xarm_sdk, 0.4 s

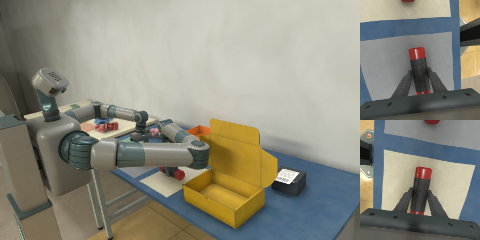R 538 -139 35, 0 0 -100, 100 1 0, 49. L 536 152 31, -15 0 -99, -99 -1 15, 50. Base. Camera -249 -1208 751, 61 73 -31, 74 -66 -11
right.set_servo_cartesian([538.0, -138.8, 35.2, 179.9, 0.0, 90.5])
right.set_gripper_position(323)
left.set_servo_cartesian([536.0, 152.0, 30.8, 171.2, -0.2, -89.5])
left.set_gripper_position(335)
base.move(0.0, 0.0, 0.0)

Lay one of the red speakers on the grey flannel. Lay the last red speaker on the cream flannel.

right.set_servo_cartesian([537.7, -139.9, 26.7, 179.9, -0.1, 90.5])
right.set_gripper_position(240)
left.set_servo_cartesian([536.2, 151.8, 27.9, 171.2, -0.2, -89.5])
left.set_gripper_position(239)
